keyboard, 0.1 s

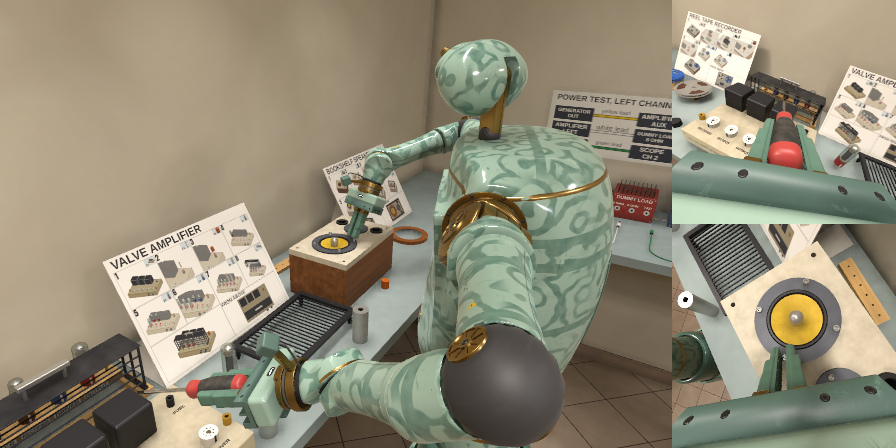R 52 566 1242, -33 89 -30, -65 1 76, 8. L -179 505 554, -92 30 26, 27 -1 96, 29. Base. Camera 735, 0 40 92, 100 0 0

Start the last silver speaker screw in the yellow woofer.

R> f1 x3 L> x28
